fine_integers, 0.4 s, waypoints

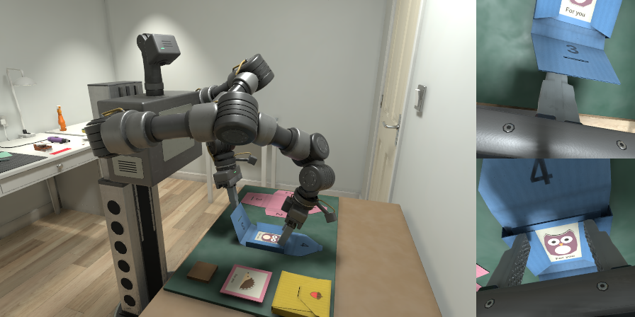R 546 -132 34, -39 0 -92, 1 -100 -1, 62. L 383 -109 91, 26 -12 -96, 1 -99 12, 0. Base. Camera 673 -869 521, -33 89 -32, 94 34 -1
54556,-13165,3375,-30770,-233,6201,6190,38284,-10859,9065,29934,340,3918,0,0,0,0

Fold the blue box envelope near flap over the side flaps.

54605,-13289,2719,-30785,-225,6251,6181,41114,-10789,5166,28479,699,4228,38,-12,0,-8
